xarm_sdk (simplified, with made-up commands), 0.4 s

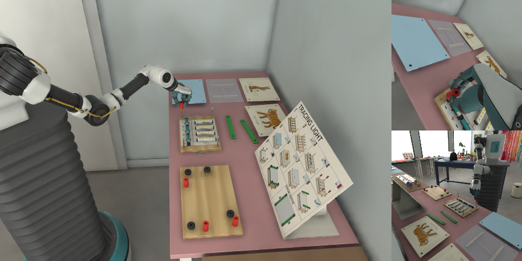R 641 -179 104, 4 5 -100, 98 -17 3, 11, tips 15 32 124, 23 58 126, 6 57 125, -10 43 56, -22 42 51. Base. Camera -157 -1098 906, 55 56 -62, 72 -69 1
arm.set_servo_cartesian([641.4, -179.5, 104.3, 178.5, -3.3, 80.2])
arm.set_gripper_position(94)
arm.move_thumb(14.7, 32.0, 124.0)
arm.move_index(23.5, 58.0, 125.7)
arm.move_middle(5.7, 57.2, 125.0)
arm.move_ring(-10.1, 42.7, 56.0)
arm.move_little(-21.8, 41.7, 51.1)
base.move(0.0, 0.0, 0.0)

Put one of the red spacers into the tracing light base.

arm.set_servo_cartesian([642.0, -179.1, 96.5, 178.5, -3.3, 80.2])
arm.set_gripper_position(0)
arm.move_thumb(16.7, 45.8, 120.1)
arm.move_index(21.7, 48.8, 122.6)
arm.move_middle(5.6, 52.4, 123.0)
arm.move_ring(-10.2, 43.0, 55.8)
arm.move_little(-21.4, 41.7, 51.1)
base.move(0.0, -0.1, 0.0)
